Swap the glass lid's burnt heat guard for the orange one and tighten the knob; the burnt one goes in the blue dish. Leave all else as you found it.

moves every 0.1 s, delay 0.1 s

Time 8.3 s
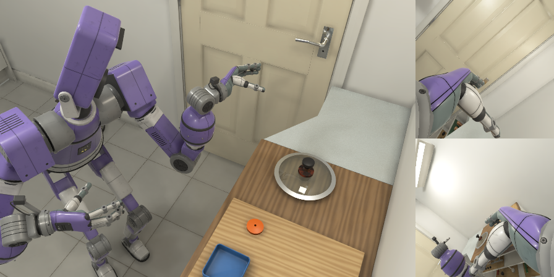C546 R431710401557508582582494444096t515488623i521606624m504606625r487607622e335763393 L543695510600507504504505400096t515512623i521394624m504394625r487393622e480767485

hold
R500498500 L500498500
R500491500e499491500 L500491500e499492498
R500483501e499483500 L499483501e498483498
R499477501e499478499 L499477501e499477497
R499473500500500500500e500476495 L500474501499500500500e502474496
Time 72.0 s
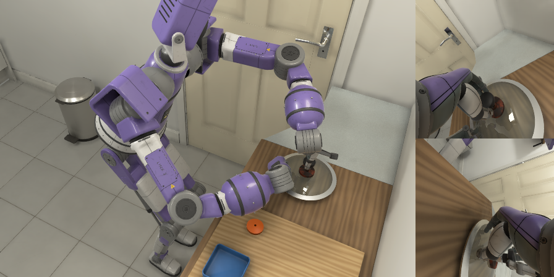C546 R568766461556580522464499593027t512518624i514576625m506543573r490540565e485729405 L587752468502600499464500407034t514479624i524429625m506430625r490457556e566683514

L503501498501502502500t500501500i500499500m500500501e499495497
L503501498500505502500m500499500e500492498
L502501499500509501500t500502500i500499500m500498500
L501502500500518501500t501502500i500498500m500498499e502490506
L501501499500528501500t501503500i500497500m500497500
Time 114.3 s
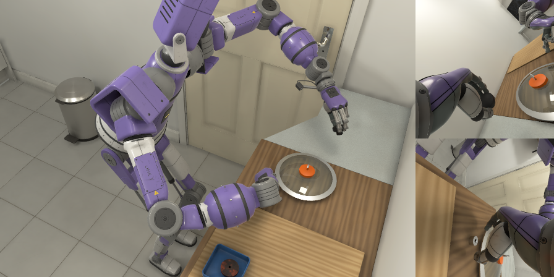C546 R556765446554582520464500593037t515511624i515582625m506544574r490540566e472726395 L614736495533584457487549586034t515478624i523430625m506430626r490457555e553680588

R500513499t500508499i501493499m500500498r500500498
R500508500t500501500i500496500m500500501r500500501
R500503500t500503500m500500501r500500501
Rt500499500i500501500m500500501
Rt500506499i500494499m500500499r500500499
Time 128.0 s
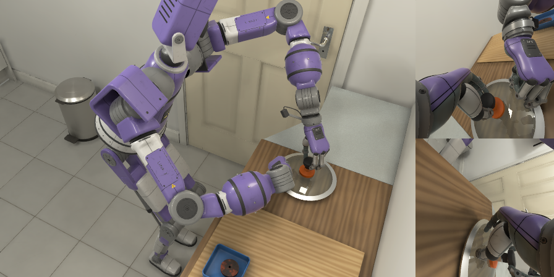C546 R569766460556580522464499593028t514517624i515577625m506543574r490540566e486728405 L587752467501600501467500594034t515479624i523430625m507430625r490457555e568665553

Rt502510499i502490499m500500497r500500497 L501502499500526501500e503538510
Rt503508499i502492500m500500497r500500497 L501502499500531501500e502546507
Rt503506500i502494500m500500497 L501502499500536501500t500481496i499508499m500506499e501547498
Rt503504500i501496500m500500497r500500497 L501502499500541501500
Rt503503500i501497500m500501498r500501498 L501503500500549501500
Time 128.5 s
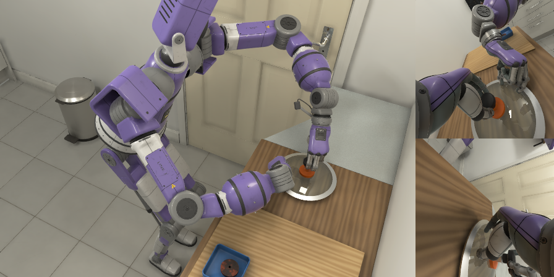C546 R569766461556580522464500593027t512518624i514576625m506543569r490541561e486728405 L588752467501600501519499598034t516479624i523430625m507431625r490457555e569683556

Rt503502500m500501500r500501500 L501503500500553501500
Rt503501500i501498500m500500502r500500502 L501503500501555501500
Rm500500503r500500503 L501503500501547500500
Rm500500503 L500502500501534500500
Rm500500503r500500502 L501502500501519500500
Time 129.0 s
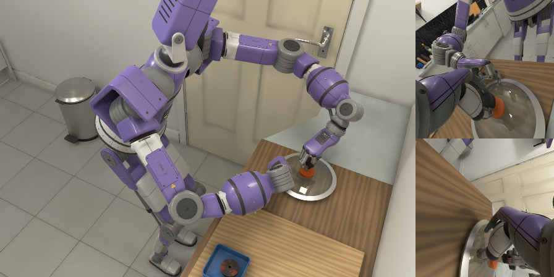C546 R569766461556580522464500593027t512518624i514576625m506544569r490541561e486728405 L587752467500600499589500546034t516479624i523429626m507430626r490457555e569692533

Rt503502500 L501502499501508500500
Ri502497500m500500501
Rt503503500m500500499r500500499 Lt499482496i499509498m500507498
Ri502496500m500500498
Rt503504500r500500498 L502501500500500500500
Rm500500498
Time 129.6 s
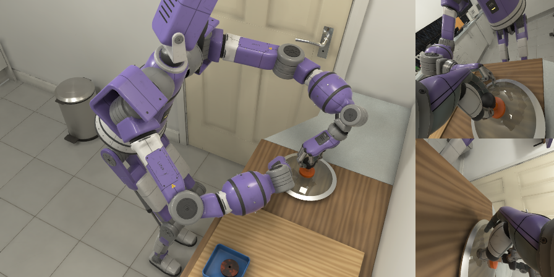C546 R569766461556580522464500593027t512518624i514576624m506544570r490541562e486728405 L587751467500600499595500530034t516479624i523430626m507430626r490457555e569692528

hold
hold
Rt503505500i502494500m500500499r500500499 L501502499501499500500t499489498i499505499m500504499
Rt503506500i502493500m500500498r500501498 L501503499502498500500t500498500i500501500m500501500
Rt503507500m500500497 L501503499501495500500t500501500i500499500m500499500
Rr500501498 L502503500500491500500t500501500i500498500m500498500
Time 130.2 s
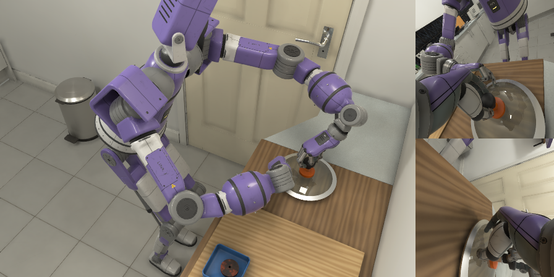C546 R569766461556580522464500593027t512518624i514576625m506544568r490542560e486728405 L587752467500600500595500532035t515480625i524430626m507430626r490457555e569692528

Rt503506500 L502503501500482501500t500501500i500497500m500497500
Rt503504500i501495500 L503502500500472501500t500502500i500497500m500497500
Rt503503500i501496500m500500501r500499501 L503502500500460500500t500506500i500493500m500492500r500501503e501497544
Rt503502500i501497500m500500502r500499502 L502501501500452500500i500495500r500501505
Rt503501500m500500503r500499503 L501501501500448500500t500502500m500496500r500501506
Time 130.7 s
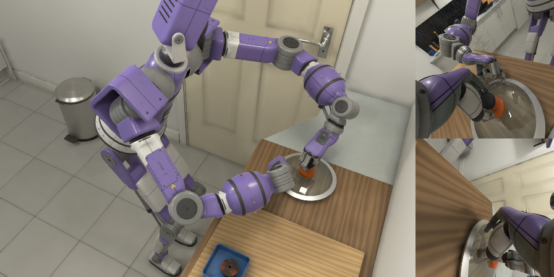C546 R569766460556580522464500593027t512518624i514577625m506544566r490542559e486728405 L588752467501600501567499574046t515485625i524423626m507424626r490457557e570692541

Rm500500503 L501501501499448500500t500499500m500499499r500501505e496483541
Rt503503500m500500503r500500502 L502500500499455500500r500501505
Rt503504500i502496500m500500501 L501500500499462501500r500501504e498478515
Rr500500499 L501501500499467500500r500501503
R503512500t503505500i502495500m500500498 L501501500499467500500e498493508
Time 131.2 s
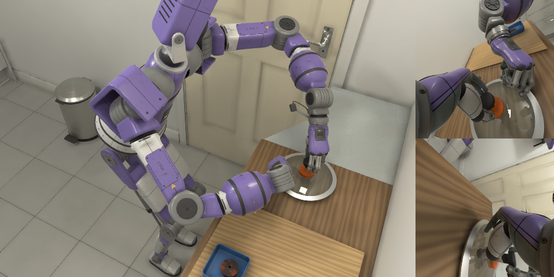C546 R569766461556580522464500593027t512518624i514576624m506544570r490541562e486728405 L587752468500600501491499600049t515485625i524422626m507421625r490459565e568683559

Rt503506500i502493500r500500498 L501501500500466501500
Rm500500497r500501498 L502501499500465500500
L502501499500460500500
Rm500501498r500501498 L502501499500453500500
Rt503505500i502495500r500500499 L503501499500447499500
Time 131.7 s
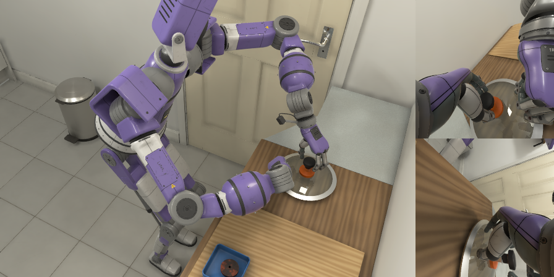C546 R569766461556580522464500593027t512518624i514576625m507544567r490542559e486728405 L587752468499600501431499572049t515485625i524422626m507421625r490460566e568684559

Rt503504500m500500501 L502501499500445499500
Rt503503500i501496500r500499501 L502502500500447500500e504509456
Ri501497500m500499502r500499502 L502502500501446500500
Rt503502500m500500502r500499503 L502501500501445500500
Rm500500502 L501502500501447501500e496501451
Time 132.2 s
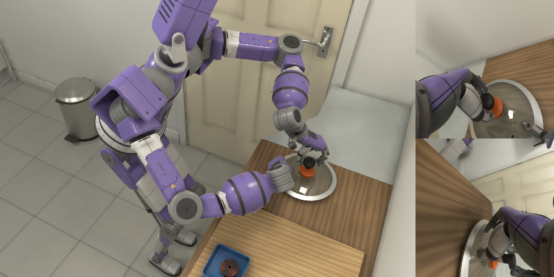C546 R569766461556580522464500593027t512518624i514576625m506544568r490541560e486728405 L588752467500600499402500482049t515485625i524422626m507421625r490460566e570690540

Rt503503500 L500503500502445501500e495485449
Rt503505500i502495500 L501501500502447501500e493477452
Rm500500499r500501499 L501500500501456501500e492481463
Ri502494500m500500498 L502499499501469500500e493486475
Rt503505500r500501498 L501501500501481500500
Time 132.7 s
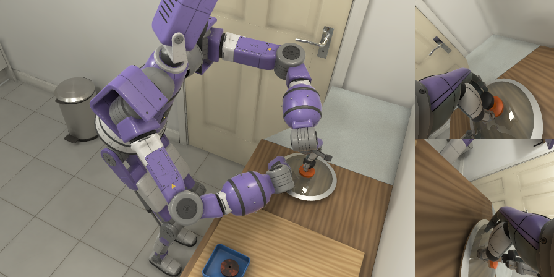C546 R569766461556580522464500593027t512518624i514576624m506544569r490541561e486728405 L587752467500600500453500412049t515485625i524422626m507421625r490460566e567685517

Rt503506500i502493500m500500498 L501501500500491500500e498495492
Ri502494500r500500498 L502500500500496501500
Rt503505500
Ri502495500
Rt504504500m500500501r500500501
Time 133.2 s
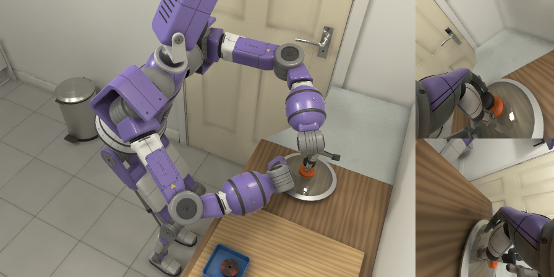C546 R569766461556580522464500593027t512518624i514576625m507544567r490542559e486728405 L587752467500600500465500406049t515485625i524422626m507421625r490460566e566682513

Rt503503500i501496500
Rm500500502r500499502
Rm500500502r500499502 L502502500
L503502500
Ri502496500 L504502500
hold
Ri502495500
Rt504505500m500500499r500501499
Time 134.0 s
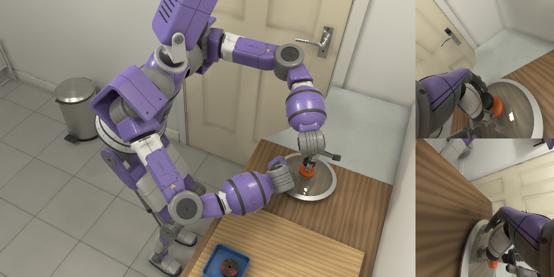C546 R569766461556580522464500593027t512518624i514576624m506544569r490541561e486728405 L588752467500600500465500406049t515485625i524422626m507421625r490460566e566682513

Lt500497500i500504500m500503500
Rm500500498 Lt500495500i500506500m500505500
Rt503505500r500500499 Lt500495500
Lt500495500i500506500m500505500
Lt500495500i500506500m500505500
Lt500495500i500502500m500502500
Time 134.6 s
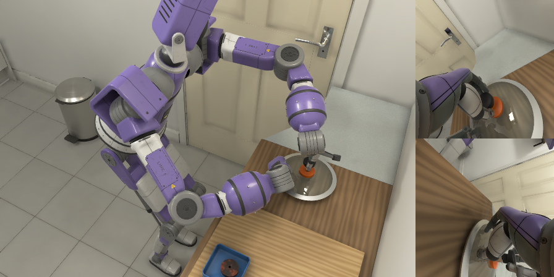C546 R569766461556580522464500593027t512518624i514576624m506544567r490542560e486728405 L588752467500600500465500406038t515480625i524428626m507426625r490460566e566682513

Lt500494499i500504499m500502499
Lt501488497i499506498m499505498r500500497
L501502500500503500500t501482495i499510497m499508497
L501502500500516500500t501483496r500500497
L502501500500531500500t501483496i499511498m500509498r500500497e505488515
L502501500500543500500
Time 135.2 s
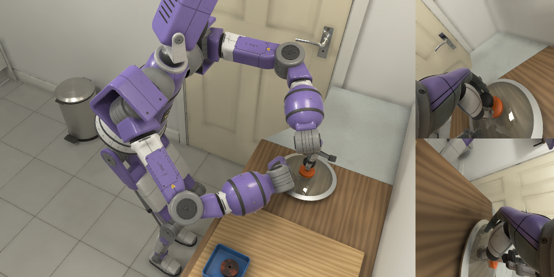C546 R569766461556580522464500593027t512518624i514576625m506544567r490542560e486728405 L588752467500600500451500413034t516478624i524429625m506428625r490460563e566682514

Rm500500501 L502501500500550500500r500500497
Rt504504500 L502501500500552501500e507484536
Rr500500501 L502501500500553501500i498509498r500499497
L502501500500555501500e504487546
L502501501499555501500
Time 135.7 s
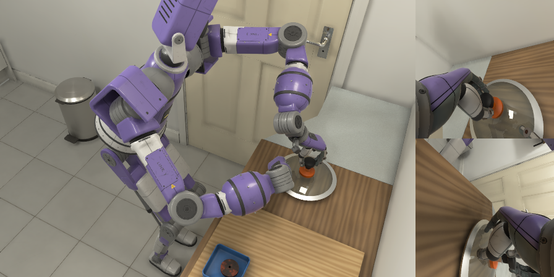C546 R569766461556580522464500593027t512518624i514576625m506544568r490542560e486728405 L588752467500600501401500490034t516479624i524431626m506429625r490459558e570674530

L502501501499553500500t500482496m500507498r500499498e498492545
L502502501500553500500
L502502501500550501500e495489529
L502502501500547502500
L502502501499538501500
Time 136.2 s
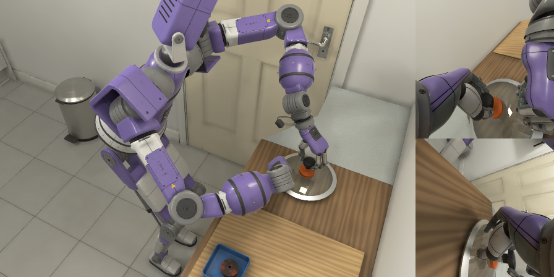C546 R569766461556580522464500593027t512518624i514576624m506544568r490542561e486728405 L587752467500600501436499577034t516478624i523430626m506428625r490458556e569669551

Re502503503 L503502501499528501500e497480492
Rt503504500 L504502501500521501500e498485490
L504501500500519500500e501505500
L504501500500520500500t499482496r500499500e502524513
Rt503503500i501496500 L504502500500522500500e504540516
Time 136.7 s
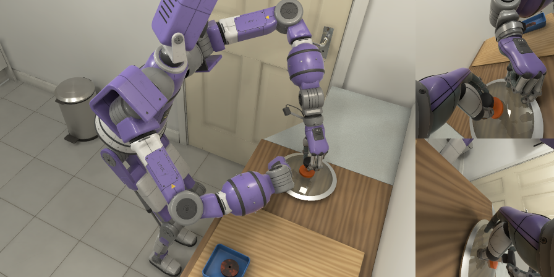C546 R569766461556580522464500593027t512518624i514576624m506544568r490542561e486728405 L587752468500600500479500598034t516478624i524430626m506429625r490458556e567663551

L504502500500528500500e503548513
Rm500500501 L504501500500534501500e502549503
L504501500500540501500e502543489
L504502500500547501500e503531471
L503502500500552501500t497482496m501507498e503518456
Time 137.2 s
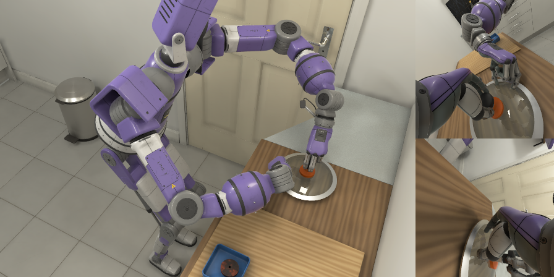C546 R569766461556580522464500593027t512518624i514576624m506544569r490542561e486728405 L587752468500600500540499592034t516478624i524430626m506429625r490457556e569685554

R503513500r500500501 L503502500500554500500
L503501499500549500500
L503501499501536501500
L502501499501521501500
L502501499501510500500
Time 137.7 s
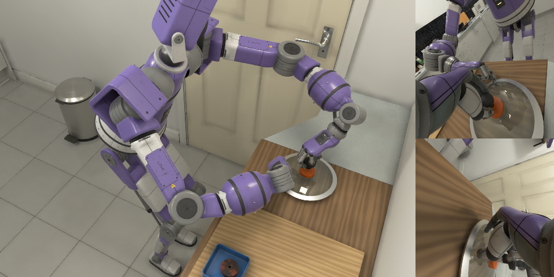C546 R569766461556580522464499593027t512518624i514576624m506544569r490542561e486728405 L587752468500600499594500535034t516478624i524430626m507428625r490457556e569691530

hold
hold
L502501500500500500500
hold
hold
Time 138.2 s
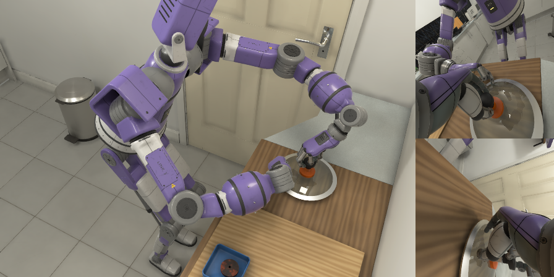C546 R569766461556580522464499593027t512518624i514576624m506544569r490542561e486728405 L587752468501600499596500529034t515478624i524430626m507428625r490457556e569691528

L502501499
Lt498483496i499509498
L502501499501499501500t499492498i499504499m500504499
L502501498501498501500t500501500i499500500m500500501
L502501498501495501500i500499500m500499500
L502501499500492500500t500501500i500498500m500498500
L502502499500485500500t499501500i500498500m500497499
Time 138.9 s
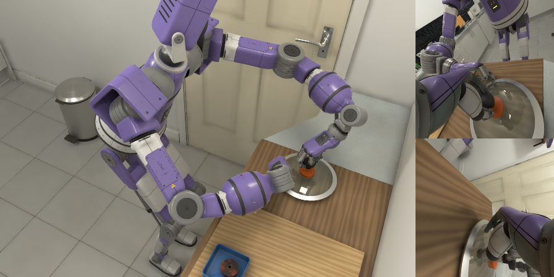C546 R569766461556580522464499593027t512518624i514576624m506544569r490542561e486728405 L588752468500600500594500534038t516481625i524428626m507427626r490457556e569691528

L502501499500477500500t499503500i500497500m500496500
L502501500500465501500t499506500i500493500m500495500r500502504e502497539
Rt504504500r500500499 L502501501500454501500i500495500m500497500r500501505
L502501501500448500500t500502500r500501505
Rm500500499 L502501500500447500500r500501506e496483544
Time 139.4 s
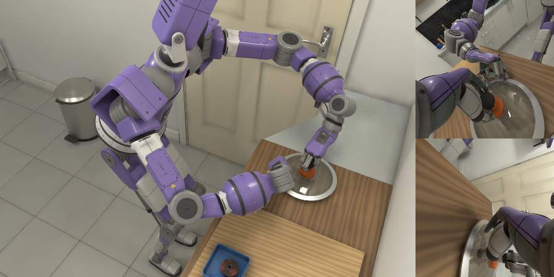C546 R569766461556580522464499593027t512518624i514576624m506544569r490542561e486728405 L588753468500600501558499582049t515486625i524422626m507422625r490458560e570690544

L502500500499452500500
L502500500499460500500t500499500r500501504e497475519
R503512500 L501501500499466500500m499500500
L501501500499468501500e498487507
L501502500500468501500
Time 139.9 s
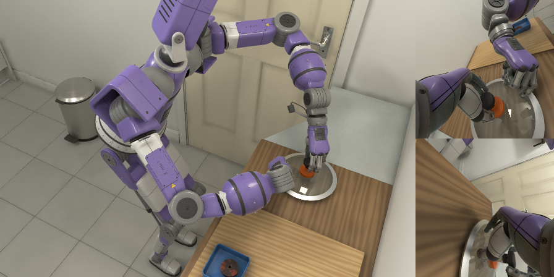C546 R569766461556580522464499593027t512518624i514576624m506544568r490542561e486728405 L588752468501600501485499599048t515485625i524422626m506422625r490460566e568680558

Ri502495500 L502501500500467500500
L502501499500465500500
Rr500500499 L502501499500457500500
Rt504505500m500500499 L503501499500450500500
L503500499500447499500
